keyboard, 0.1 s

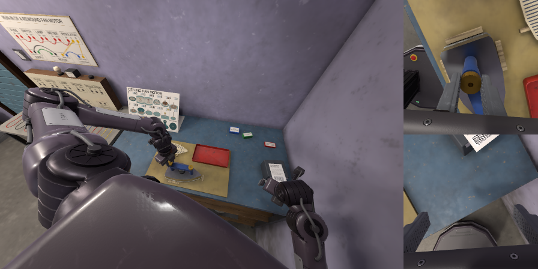R 306 601 170, 20 94 28, 81 0 -59, 110. L -179 694 354, 0 100 0, 59 0 81, 25. Head 36 51. Camera 838, 0 78 63, 100 0 0

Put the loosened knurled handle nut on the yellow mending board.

L> q13 x25
